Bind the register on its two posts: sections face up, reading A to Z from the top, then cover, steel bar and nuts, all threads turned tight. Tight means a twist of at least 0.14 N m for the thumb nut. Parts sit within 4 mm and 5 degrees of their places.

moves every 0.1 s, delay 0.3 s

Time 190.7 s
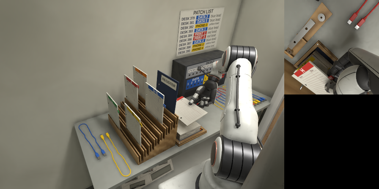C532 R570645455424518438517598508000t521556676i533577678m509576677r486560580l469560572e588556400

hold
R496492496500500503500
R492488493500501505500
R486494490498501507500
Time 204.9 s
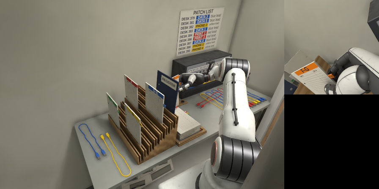C532 R552630475432524431431511572006t521553676i533580678m509580677r486557594l470555584e590571407

R499498498t501510497i499495498m500497498r500500498l500501499
R502494498498501498500t502521492i498491496m499492496r500500496l501501496
R506491497494502495500t503528488i497487494m499488494r500500496
R511494493488503490500t504526489m499488494r500500496l501501496
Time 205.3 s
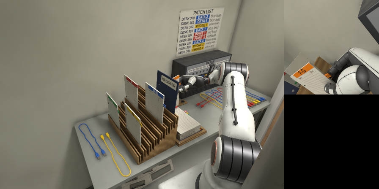C532 R552631475431518430431511572003t521554677i534577679m509579678r486557594l470555584e591576408

R514499489483505485500t504526489i497486494m500487494r500500496l501501497
R515502487480506482500t503526490r500500496l500501497
R514504486479506481500r500501496l500501497
R512508484478506481500r500501496l500501497
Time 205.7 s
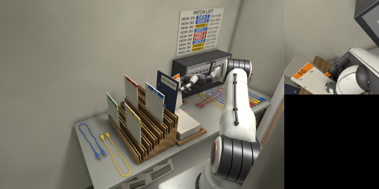C532 R555630474430516431436529571000t521557676i533577678m508578677r486557588l470557579e592572406

R511510484479506481500
R510511484479505481500r499501497l500501497
R509512483479505480500
R508513482478505480500r499502498l500501498
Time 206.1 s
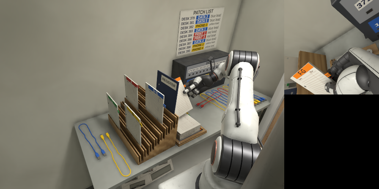C532 R562633468427515433457566562000t521557676i534577678m510578677r486558583l470558575e592562401

R508513482478505481500
R508513483478505481500t503526489r500502498
R508512483479505481500
R506510486483504485500
